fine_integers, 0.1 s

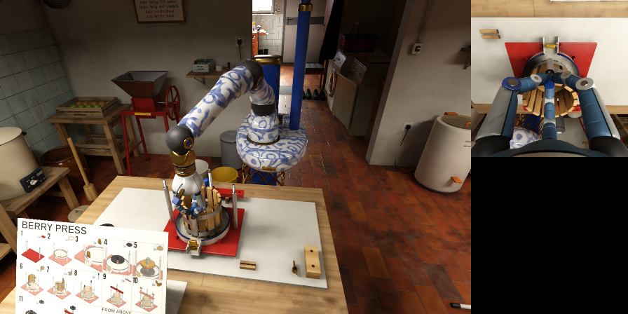R 600 -188 983, -2 1 -100, -51 -86 0, 12, tips 0 -14 146, 11 7 146, -13 7 146. Base. Camera 1187 55 1545, -84 -14 -52, -15 99 -3
60010,-18765,98305,-30270,8216,360,1158,0,-1350,14578,1125,662,14555,-1288,733,14588,0,0,0

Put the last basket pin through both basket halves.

60023,-18763,97678,-30272,8214,363,57,0,603,13454,-1258,-623,12903,1122,-749,12796,12,1,0
